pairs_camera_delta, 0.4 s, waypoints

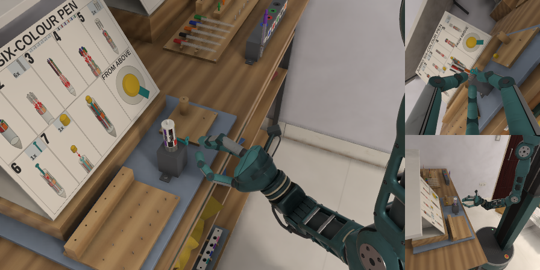R 7 28 881, -83 -37 42, 8 66 74, 21, tips 0 -19 153, 16 9 152, -16 9 152. Base. Camera 760, 0 -69 -73

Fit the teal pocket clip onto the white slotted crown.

position x=+0 y=+0 z=+0 rotation rx=+0.0 ry=+0.0 rz=-0.1 grip=+127 thumb thumb_x=+0 thumb_y=-65 thumb_z=+0 index index_x=+56 index_y=+32 index_z=+0 middle middle_x=-57 middle_y=+32 middle_z=+1 | base forward=+0 left=+0 turn_left=+0.0
